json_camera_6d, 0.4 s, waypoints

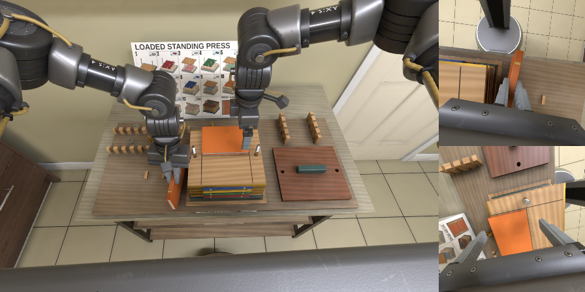R 72 -50 641, 0 54 84, 3 84 -54, 110. L -140 100 653, -3 78 63, -100 -8 5, 14. Base. Camera 722, 0 -55 -84
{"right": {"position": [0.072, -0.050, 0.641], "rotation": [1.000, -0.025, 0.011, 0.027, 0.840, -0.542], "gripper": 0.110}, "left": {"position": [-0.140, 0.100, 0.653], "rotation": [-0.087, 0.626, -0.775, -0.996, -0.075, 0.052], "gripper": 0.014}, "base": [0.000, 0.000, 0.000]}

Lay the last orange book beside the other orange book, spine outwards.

{"right": {"position": [0.176, -0.032, 0.621], "rotation": [0.999, -0.034, 0.021, 0.040, 0.840, -0.541], "gripper": 0.048}, "left": {"position": [-0.154, 0.096, 0.603], "rotation": [-0.064, 0.672, -0.738, -0.982, 0.088, 0.166], "gripper": 0.007}, "base": [0.000, 0.000, -0.001]}
